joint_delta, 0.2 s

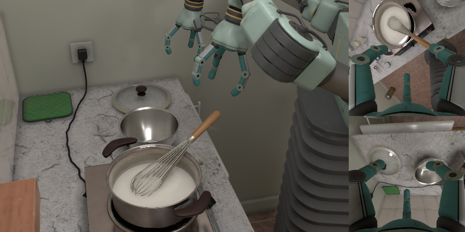R joints 106 47 -92 98 -121 112 118, 537 -266 278, 15 1 -99, 24 97 5, 96, tips 0 -60 147, 46 27 147, -46 27 147. L joints 124 27 -91 111 -121 130 -49, 441 131 390, 27 22 -93, 12 -97 -20, 96, tips 0 61 147, 46 -27 147, -46 -27 147. Torso joints 480. Camera 459 1095 937, 7 -83 -56, -100 -8 0

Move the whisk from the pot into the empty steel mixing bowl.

R436518512456450416555488t500508500i496498500m504498500 L495444451562409503613481t500491500i490506500m510506500
